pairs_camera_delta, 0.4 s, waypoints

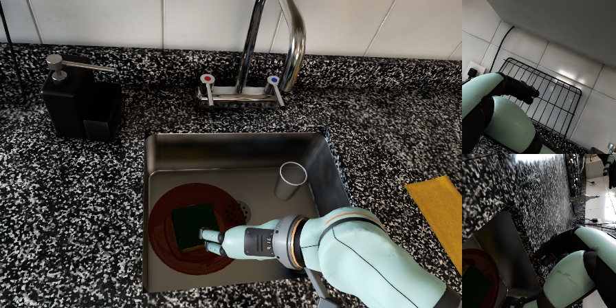R 3 128 521, -20 10 97, -98 -6 -19, 56, tips 13 5 105, 18 73 105, 3 73 105. L -455 25 349, 57 -51 65, 67 74 -1, 81, tips 13 10 103, 18 -89 104, 3 -89 105. Camera 737, 15 -59 -79

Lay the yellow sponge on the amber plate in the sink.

done
